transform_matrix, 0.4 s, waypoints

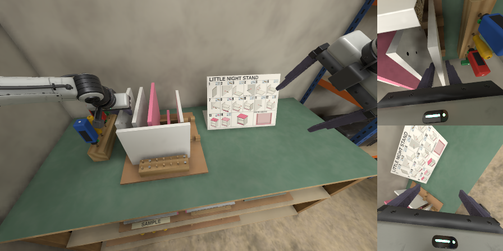R 490 -258 366, 47 9 -88, -73 -52 -44, 128. L 611 343 202, 60 15 -79, -25 97 0, 36. Base. Head 6 43. Camera 152 8 586, 72 7 -69, 10 -100 0
right matrix: 0.497 -0.730 0.469 0.490 -0.849 -0.521 0.089 -0.258 0.179 -0.443 -0.879 0.366; gripper: 0.128
left matrix: -0.763 -0.245 0.598 0.611 -0.192 0.969 0.152 0.343 -0.617 0.001 -0.787 0.202; gripper: 0.036
base: 0.000 0.000 0.000
head: 0.100 0.758

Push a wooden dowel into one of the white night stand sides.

right matrix: 0.497 -0.730 0.469 0.490 -0.849 -0.521 0.090 -0.258 0.179 -0.443 -0.879 0.366
left matrix: -0.761 -0.244 0.602 0.631 -0.191 0.970 0.151 0.348 -0.620 0.000 -0.784 0.177
